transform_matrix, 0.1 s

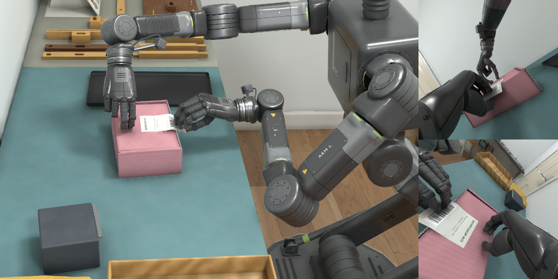R 627 6 868, 4 0 -100, -7 100 -1, 20, tips 12 29 124, 24 65 125, 6 65 125, -10 40 66, -21 39 59. L 482 -8 847, 76 7 -64, -64 -7 -76, 21, tips 15 -32 124, 21 -66 126, 3 -69 125, -12 -63 122, -27 -66 109. Base. Camera 611 1386 1722, -12 -83 -55, -99 10 5
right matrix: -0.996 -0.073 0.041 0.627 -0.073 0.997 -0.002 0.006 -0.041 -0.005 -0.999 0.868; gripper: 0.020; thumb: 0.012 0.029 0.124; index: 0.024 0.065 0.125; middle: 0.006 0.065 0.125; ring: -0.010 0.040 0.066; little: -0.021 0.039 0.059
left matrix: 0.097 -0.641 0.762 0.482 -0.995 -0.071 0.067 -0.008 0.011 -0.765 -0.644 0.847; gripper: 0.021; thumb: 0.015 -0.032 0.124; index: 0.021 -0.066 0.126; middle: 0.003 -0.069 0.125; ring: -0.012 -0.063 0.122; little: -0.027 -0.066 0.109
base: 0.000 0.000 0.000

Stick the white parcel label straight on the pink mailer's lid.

right matrix: -0.997 -0.074 0.037 0.628 -0.074 0.997 -0.001 0.005 -0.036 -0.004 -0.999 0.864; gripper: 0.024; thumb: 0.015 0.026 0.125; middle: 0.006 0.066 0.125
left matrix: 0.099 -0.663 0.742 0.489 -0.995 -0.067 0.072 -0.007 0.001 -0.745 -0.667 0.832; gripper: 0.007; thumb: 0.015 -0.031 0.124; index: 0.021 -0.061 0.125; middle: 0.005 -0.059 0.125; ring: -0.012 -0.064 0.122
